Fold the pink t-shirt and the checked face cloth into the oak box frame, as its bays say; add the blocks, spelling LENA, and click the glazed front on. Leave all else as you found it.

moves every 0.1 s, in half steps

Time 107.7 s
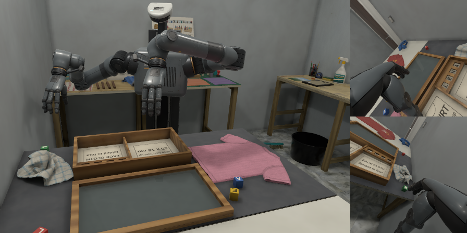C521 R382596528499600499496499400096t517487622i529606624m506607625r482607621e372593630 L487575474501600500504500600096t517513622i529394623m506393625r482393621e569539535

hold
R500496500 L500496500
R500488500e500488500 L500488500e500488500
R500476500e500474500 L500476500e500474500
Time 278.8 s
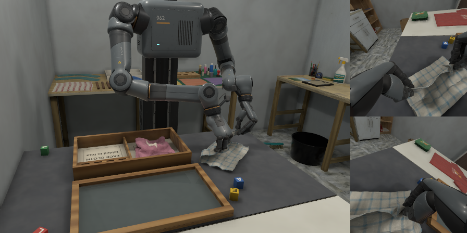C521 R557617481505598521538518409000t516533623i523546623m506546624r487548621e455564513 L581616519454588490429469563000t516460624i524448626m506451625r487452621e581557630

R518518488500524508500 L521520483510504509500
R515518490502526509500 L521520483510504509500
R516518488502526507500 L521520483508504510500
R515518490500524508500 L519520484506504508500
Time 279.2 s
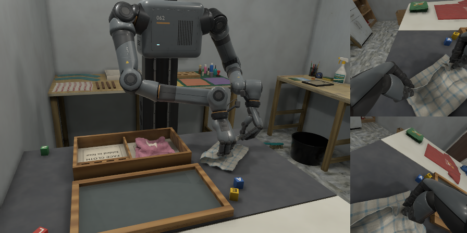C521 R560621478503598522522521405000t516533623i523546623m506546624r487548621e465564515 L585620515448585497432461562000t516460624i524448626m506451625r487452621e587558622

R513518491500524508500 L516520486507506506500
R513516491500524508500 L515520490507504506500
R510514492500520508500 L513516491505504505500
R509512496500514506500e530486497 L510512492503504505500
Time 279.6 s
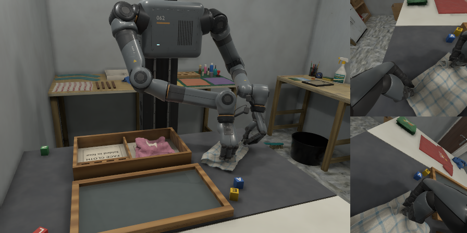C521 R563625476500598522502522402000t516533623i523546623m506546624r487548621e474562516 L589625513444582503437454563000t516460624i524448626m506451625r487452621e591559617

R505508497501512504500e519488491 L507508496503502503500
Re510492494 L503504497
hold
R500500500
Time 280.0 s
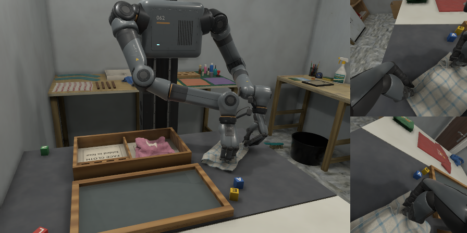C521 R563625476500597522498522403000t516533623i523546623m506546624r487548621e477560515 L589626512443582505438453563000t516460624i524448626m506451625r487452621e592559615

hold
Lt505472487m500509495
Lt503481492i499512495m500502497r500495500
Lt502499498i500497499m500490500r499488500
Lt501513500i501487500m500483500r498481500
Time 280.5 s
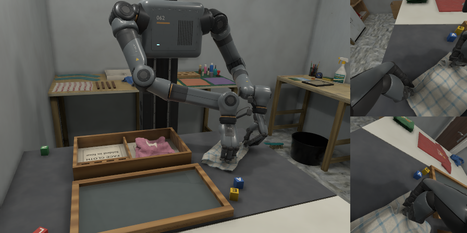C521 R563625476500597522498522403000t516533623i523546623m506546624r487548621e477560515 L589626512443582505438453563000t516460623i524446626m506448625r487448621e592559615

Lt501516500i501485500
Lt501515501i501485500m500488500r499490500
Lt500506500i501494499m500495500
Li500499499
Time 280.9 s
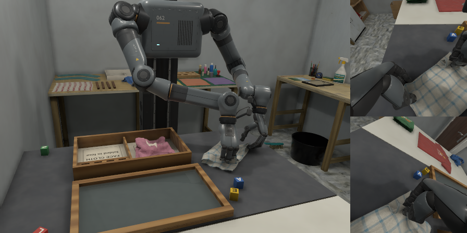C521 R563625476500597522498522403000t516533623i523546623m506546624r487548621e477560515 L589626512443582505438453563026t517474624i525432625m506433625r486432621e592559615

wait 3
L502498501
hold
hold
L502500501
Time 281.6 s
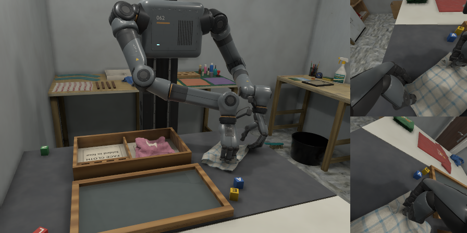C521 R563625476500597522498522403000t516533623i523546623m506546624r487548621e477560515 L590625512443582505438453563026t517475623i525432624m506432625r485431621e592559615

hold
hold
hold
R500500500500502500500 L505500497
R498502499498504499500e498496491 L511500497499502498500
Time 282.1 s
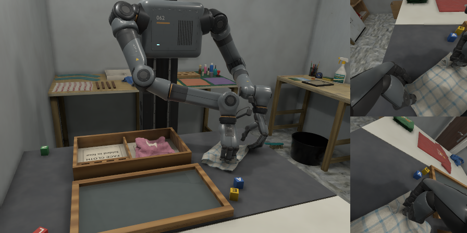C521 R563625476500597522498522403000t516533623i523546623m506546624r487548621e477560515 L590625512443582505438453563026t517475623i525432624m506432625r485431621e592559615

R498504499496506499500e499496489 L518500494499504496500
R498504499496508499500e501494490 L523500492500506494500
R500502500496508501500 L527498491498508493500
R500502500496510501500e506494493 L530498489498508491500
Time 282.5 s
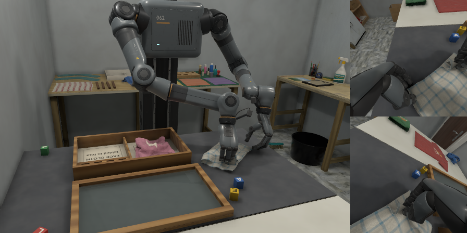C521 R563626476501598519493519402000t516533623i523546623m506546624r487548621e477558513 L595625511446584506439456566026t517475623i525432624m506432625r485431621e594558613

R502504501494510500500 L532496490496508491500
R501504498494510500500e507494496 L531492492493510488500
R500502500494508500500 L527488493491512487500
R500502500494508500500e506492493 L520486495491512487500
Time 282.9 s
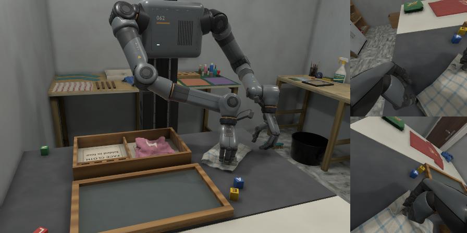C521 R563627475502599515486516402000t516533623i523546623m506546624r487548621e478557513 L601624509453588506440463571026t517475623i525432624m506432625r485431621e597556612

R500502500496506501500 L518482496490512489500
R499502498496506501500e506492491 L515478498490514489500
R500502500496506501500 L513472497490514491500
R500502500496504501500e506492493 L513468499492512492500
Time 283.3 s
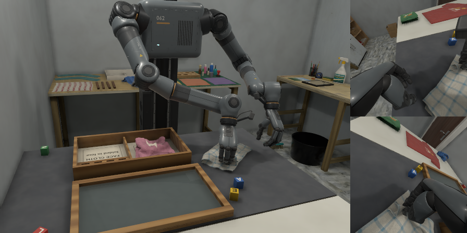C521 R563628475502599511481511403000t516533623i523546623m506546624r487548621e480556511 L605620508461592504446474580026t517475623i525432624m506432625r485431621e599554614

R500500500498504501500e506490491 L510466501492512492500
R498502499498504501500e506490491 L504468499492512492500
R500502500498504499500e504492493 L502474499495508495500
R500500500498502499500e504492493 L500480500497506497500
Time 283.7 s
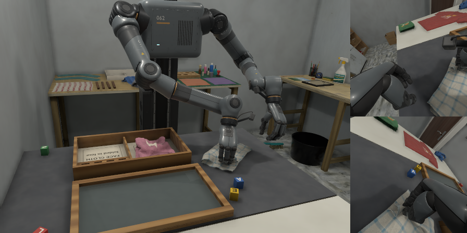C521 R563628475502600509478509403000t516533623i523546623m506546624r487548621e481554510 L607614508467594502451481585026t517475623i525432624m506432625r485431621e601550617

hold
L500496500
hold
hold
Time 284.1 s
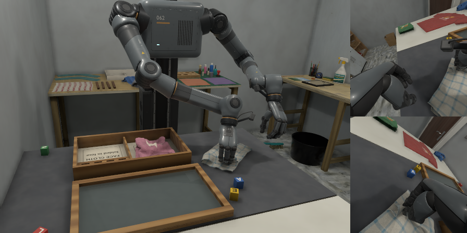C521 R563628475502600508478509403000t516533623i523546623m506546624r487548621e481553509 L607612508467595501453482586026t517475623i525432624m506432625r485431621e602549617

R499500498500502500500t504525491m500494497
R499500496t503515495i500499499m500503499r499507501e504494493
R499500496498500501500t501495500i502518503m500518501r498518501e503490488
R500500494498500501500t501481501i503527502m500533503r497530501e503490488
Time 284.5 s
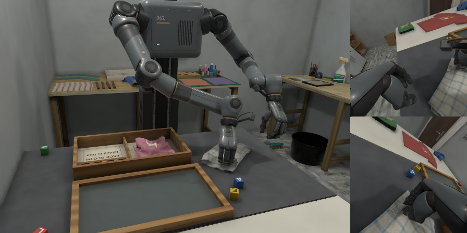C521 R563628474502600508477508403000t516535622i524550624m506551624r487555622e482552508 L607612508467595501453482586026t517475623i525432624m506432625r485431621e602549617

R499500496t501477501i503530500m500526501r498522500e502494494
R500500494498502499500t500484500i502519499m500513499r499510499e501496498
R497500495t500494500m500506498r500505498e503494497
R499500498e502492494
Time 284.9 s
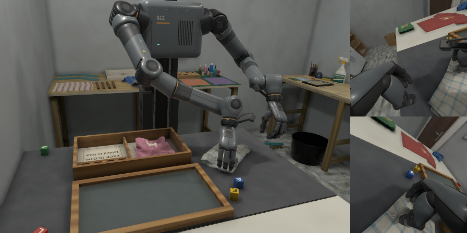C521 R563628473502600507476507403046t517514623i526579625m506576625r485576621e482551507 L607612508467595502453482586026t517475623i525432624m506432625r485431621e602549617

R499500496498500499500e502492492
R498500493498502501500e504492493
Re503494495
R499500496
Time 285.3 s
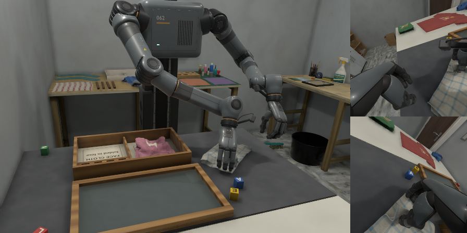C521 R563628472501600506475506403049t517514624i526579625m506579624r485579621e483549505 L607612507467595502453482586026t517475623i525432624m506432625r485431621e602549617

R499500496498500499500
R499500496498502499500
R497500495
R499500496498502501500
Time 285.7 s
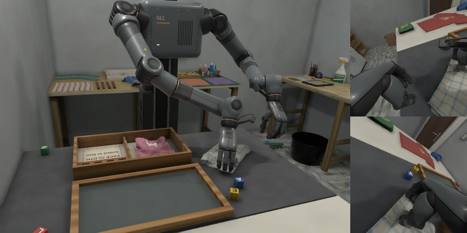C521 R562628471501600505475505403049t517514624i526579625m506579624r485579621e483549505 L607612508467595502453482586026t517475623i525432624m506432625r485431621e602549617

R499500496
R499500496
hold
hold
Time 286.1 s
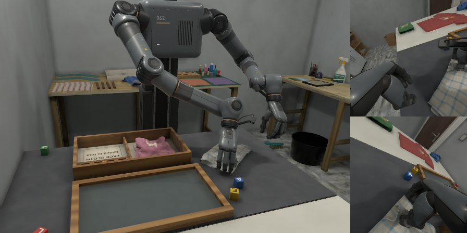C521 R562628470501600504474504404049t517514624i526579625m506579624r485579621e483549506 L607612508467595502453482586026t517475623i525432624m506432625r485431621e602549617

hold
R500486500500498500500
R500472500500494500500
R500468500500494500500
